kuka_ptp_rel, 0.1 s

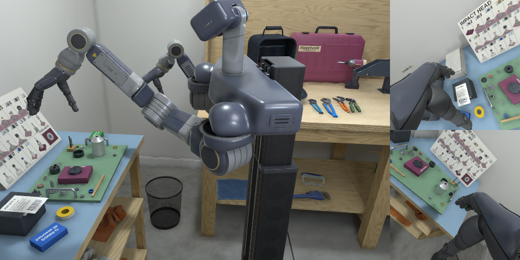R joints 101 70 -36 117 89 -110 5, 297 -425 250, 0 0 -100, 100 0 0, 96, tips 15 -12 123, 21 106 124, 4 106 125, -13 107 122, -28 104 102. L joints -55 95 39 59 -65 -98 4, 567 -67 349, 0 0 -100, -100 0 0, 96, tips 15 12 123, 21 -106 124, 4 -106 125, -13 -107 122, -28 -104 102. Torso joints 560. Base. Camera 219 876 699, -8 -90 -42, -100 9 1

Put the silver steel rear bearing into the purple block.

R: PTP_REL {A1 -0.02, A2 0.04, A3 0.02, A4 0.07, A5 0.04, A6 -0.01, A7 0.10}
L: PTP_REL {A1 0.01, A2 -0.01, A3 0.01, A4 0.10, A5 0.01, A6 -0.02, A7 -0.08}
SET_base({forward 11.1, left -13.5, turn_left 0.00})
